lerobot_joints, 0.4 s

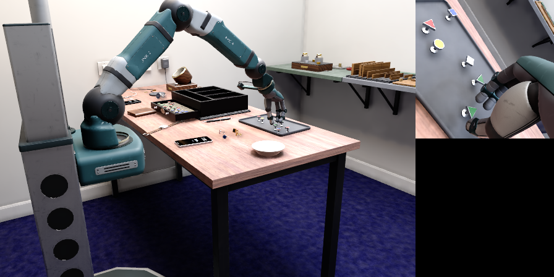R joints -8 39 88 17 -12, 708 94 45, 1 -12 -99, 96 29 -3, 25, tips 15 27 125, 21 67 125, 5 66 126. Torso joints 469. Base. Camera -80 -1011 419, 39 87 -31, 91 -42 -3
{"j1.pos": -7.6, "j2.pos": 39.1, "j3.pos": 88.4, "j4.pos": 16.6, "j5.pos": -11.9, "grip.pos": 26, "thumb_x.pos": 15.0, "thumb_y.pos": 27.0, "thumb_z.pos": 124.6, "index_x.pos": 21.2, "index_y.pos": 66.6, "index_z.pos": 125.3, "middle_x.pos": 4.6, "middle_y.pos": 66.3, "middle_z.pos": 125.5, "t1.pos": 469.0, "forward.pos": 0.0, "left.pos": 0.0, "turn_left.pos": 0.0}

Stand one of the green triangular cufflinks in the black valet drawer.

{"j1.pos": -7.7, "j2.pos": 40.9, "j3.pos": 88.1, "j4.pos": 15.0, "j5.pos": -11.8, "grip.pos": 25, "thumb_x.pos": 14.7, "thumb_y.pos": 26.7, "thumb_z.pos": 124.5, "index_x.pos": 21.2, "index_y.pos": 66.7, "index_z.pos": 125.3, "middle_x.pos": 4.6, "middle_y.pos": 66.5, "middle_z.pos": 125.6, "t1.pos": 469.0, "forward.pos": 0.0, "left.pos": 0.0, "turn_left.pos": 0.0}
